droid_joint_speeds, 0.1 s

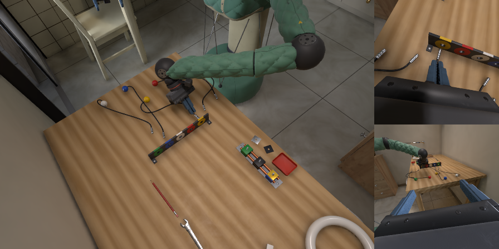R joints 34 68 -28 122 -53 36 -59, 681 -247 948, 35 92 -15, 93 -32 18, 110. L joints 95 54 -104 107 -114 111 142, 750 424 785, -1 62 -78, 100 2 0, 4. Torso joints 473. Camera 1079 892 1642, -27 -43 -86, -74 66 -10

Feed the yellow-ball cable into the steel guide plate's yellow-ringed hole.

[0.00, 0.00, 0.00, 0.00, 0.00, 0.00, 0.00, 0.00, -0.01, 0.06, 0.08, -0.05, 0.11, -0.10, -0.10, 1.00, 0.000]
